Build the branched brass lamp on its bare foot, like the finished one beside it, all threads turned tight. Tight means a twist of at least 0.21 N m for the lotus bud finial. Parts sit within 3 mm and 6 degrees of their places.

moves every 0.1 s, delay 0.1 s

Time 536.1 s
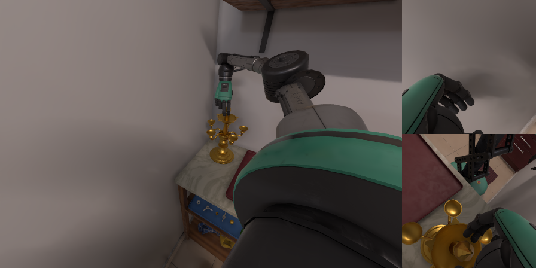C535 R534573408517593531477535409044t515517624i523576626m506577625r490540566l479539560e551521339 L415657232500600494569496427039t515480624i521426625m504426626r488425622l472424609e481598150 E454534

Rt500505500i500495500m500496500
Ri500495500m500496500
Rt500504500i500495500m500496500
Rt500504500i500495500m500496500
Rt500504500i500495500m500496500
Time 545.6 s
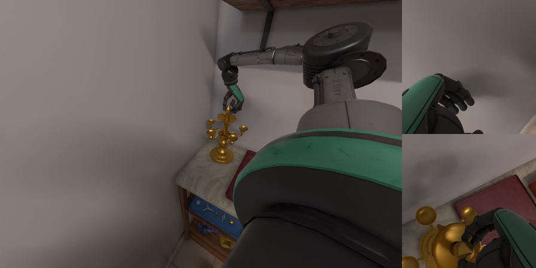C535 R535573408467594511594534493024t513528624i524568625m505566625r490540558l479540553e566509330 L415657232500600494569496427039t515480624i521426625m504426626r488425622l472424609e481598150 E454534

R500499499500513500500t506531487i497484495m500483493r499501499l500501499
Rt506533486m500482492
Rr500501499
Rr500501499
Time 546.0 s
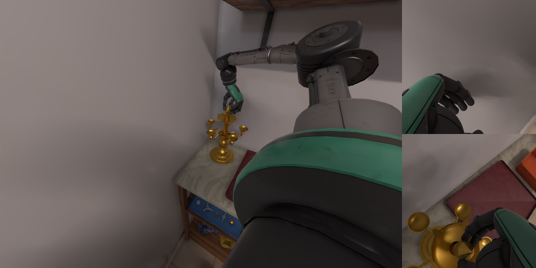C535 R535573408470594517591534476023t514528623i524567625m507566625r490541557l478542551e564509331 L415657232500600494569496427039t515480624i521426625m504426626r488425622l472424609e481598150 E454534

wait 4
Rt507533486m498482492r500501500
hold
hold
Rt504517495i499491498m500491497
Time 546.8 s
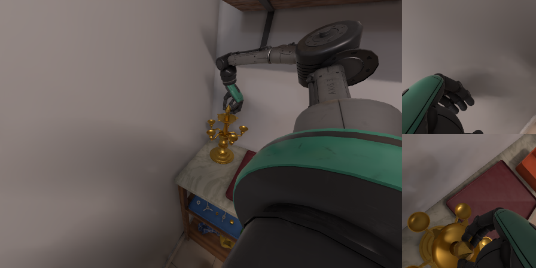C535 R535573408470594517591534476023t514529624i523568625m505565625r490543556l478542551e564509331 L415657232500600494569496427039t515480624i521426625m504426626r488425622l472424609e481598150 E454534

Rt499500500i501500500m501500500r500499500
Rt500499500i500501500m501501500
Rt500499500i500502500m501502500
Rt500499500i499502500m500502500
Rt500498500i500502500m500502500
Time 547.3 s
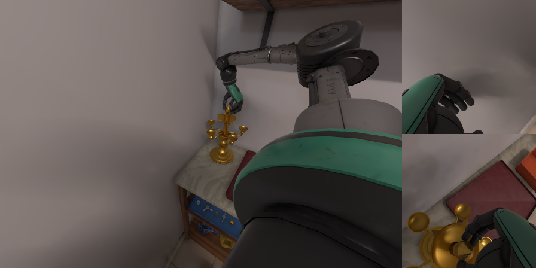C535 R535573408470594517591534476029t513525624i524570625m506568625r490542556l478542551e564509331 L415657232500600494569496427039t515480624i521426625m504426626r488425622l472424609e481598150 E454534

Rt501490500i500508500m500508500r500500503l501498502
Rt501492500i500507500r500499504l501498503
Ri500503500r500497504l500498505
Rt501499500r500499505l500499504
Rr500500504
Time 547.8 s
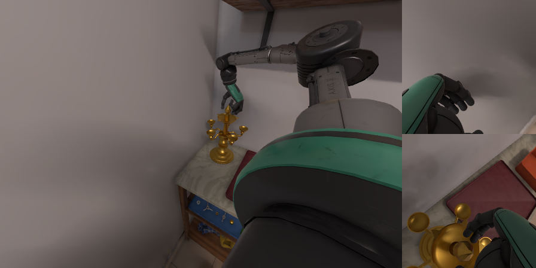C535 R535573408470594517591534476044t514517624i524577625m506576625r490540560l479539555e564509331 L415657232500600494569496427039t515480624i521426625m504426626r488425622l472424609e481598150 E454534

Rr500501503l501500502
Rr500500502
Rr500500502l500500502
hold
Rl500500501
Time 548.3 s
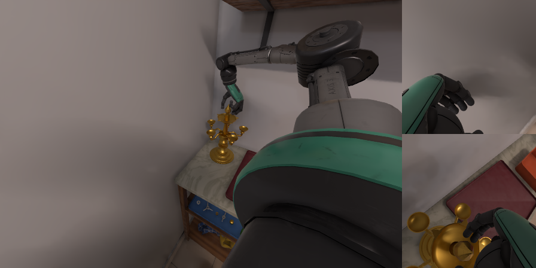C535 R535573408470594517591534476044t515517624i524576625m506576625r490540565l479539559e564509331 L415657232500600494569496427039t515480624i521426625m504426626r488425622l472424609e481598150 E454534

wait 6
R500500500500498500500
R500500500500486500500
R501500501500472500500
R502500502500465501500e518504493
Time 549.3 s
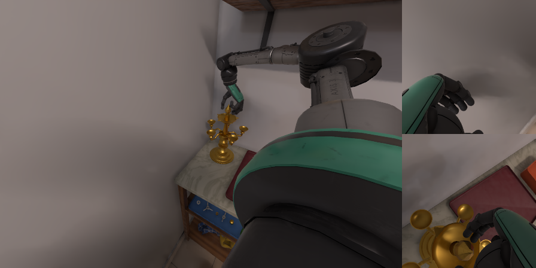C535 R535573408468594513593534489044t515517624i524576625m506576625r490540566l479539559e565509330 L415658232500600494569496427039t515480624i521426625m504426626r488425622l472424609e481598150 E454534

R502500502500466500500
R500499501500478500500
hold
R499500500500499500500
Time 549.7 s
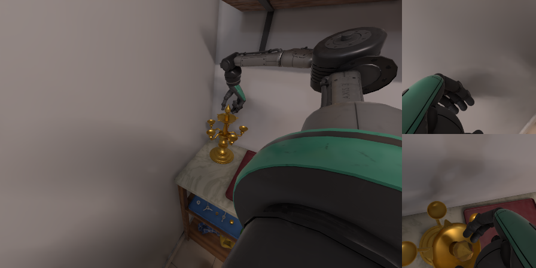C535 R535573408465593499590535526044t515517624i524576625m506576625r490540566l479539559e571511328 L415657232500600494569496427039t515480624i521426625m504426626r488425622l472424609e481598150 E454534

hold
Rt500503500i500497500m500497500
Rt500505500i500495500m500495500
Rm500495500
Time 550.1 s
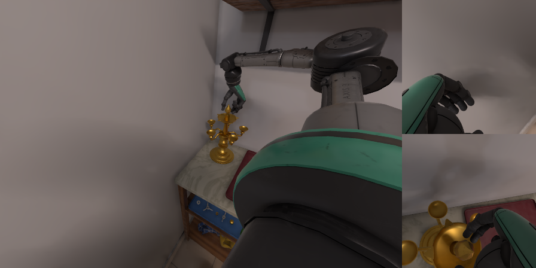C535 R535573408465594499590534526041t515519624i524574625m506575625r490540566l479539559e571511328 L415657232500600494569496427039t515480624i521426625m504426626r488425622l472424609e481598150 E454534

Rt500504500i500495500m500495500
Rt500503500i500495500m500495500
Rt500503500i500495500m500495500
Rt500503500i500501500m500495500
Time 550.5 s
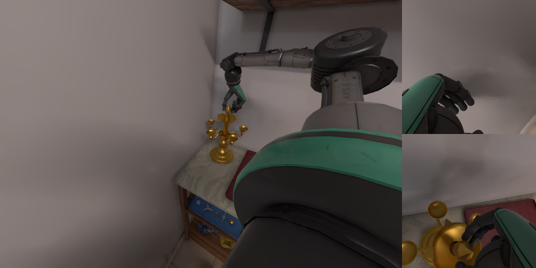C535 R535573408465594499590534525030t515524624i524569626m506568625r490540566l479539559e571511328 L415657232500600494569496427039t515480624i521426625m504426626r488425622l472424609e481598150 E454534

Rt500504500m500500499
Rt500504500m500501500
Rt501511497i499492498m500492497r500500499l500500499
Rt502524492i498484496m499484494r500500497l501500498
Rt504533486i498479494m499479491l501501497
